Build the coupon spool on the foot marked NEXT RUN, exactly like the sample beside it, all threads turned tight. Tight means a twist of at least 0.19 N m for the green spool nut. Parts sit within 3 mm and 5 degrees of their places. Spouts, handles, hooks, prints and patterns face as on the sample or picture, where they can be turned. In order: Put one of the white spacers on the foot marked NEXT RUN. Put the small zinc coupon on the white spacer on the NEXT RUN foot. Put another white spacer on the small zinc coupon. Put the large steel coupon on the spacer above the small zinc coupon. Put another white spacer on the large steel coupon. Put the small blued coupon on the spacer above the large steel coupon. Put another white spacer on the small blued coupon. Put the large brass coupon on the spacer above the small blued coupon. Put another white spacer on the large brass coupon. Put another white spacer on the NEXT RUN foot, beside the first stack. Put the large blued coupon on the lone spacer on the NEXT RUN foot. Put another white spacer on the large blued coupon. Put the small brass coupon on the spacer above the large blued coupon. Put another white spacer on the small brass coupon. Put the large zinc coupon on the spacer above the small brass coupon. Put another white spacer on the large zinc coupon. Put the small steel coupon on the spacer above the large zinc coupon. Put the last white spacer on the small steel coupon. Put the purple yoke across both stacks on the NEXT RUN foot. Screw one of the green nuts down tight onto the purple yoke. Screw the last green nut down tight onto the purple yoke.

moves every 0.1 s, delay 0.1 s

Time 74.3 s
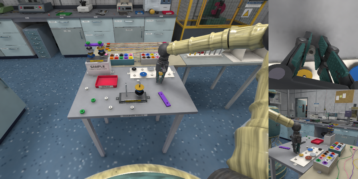C543 R551643430500600500405500530018e625535350

R499491499
R500481499500502500500
R499468498500508500500e505489491
R496459497500514500500
R491456492500517500500
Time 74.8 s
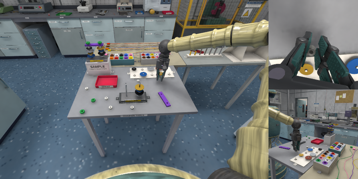C543 R551636430500600500406500535018e626532348

R486459486500518500500
R480464480500518500500e497478491
R475470477500518500500e495480493
R471478474499518500500e491480495
R469483471499518500500e488480495
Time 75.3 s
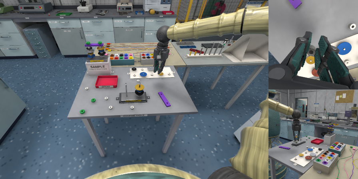C543 R543615422500600501423499563018e625520342

R468487469499518500500e487480496
R467489468500518501500
R467489469500518501500
R467490469499518500500
R466491469499518500500e479480498
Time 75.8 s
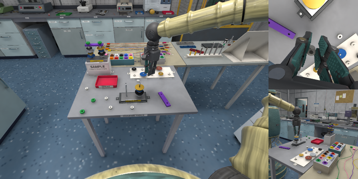C543 R526608406500600501448499586018e617508340

R466493469499518501500
R471498472500518501500
R476503476500518501500
R484507485500518500500
R492509493499516500500e489495502
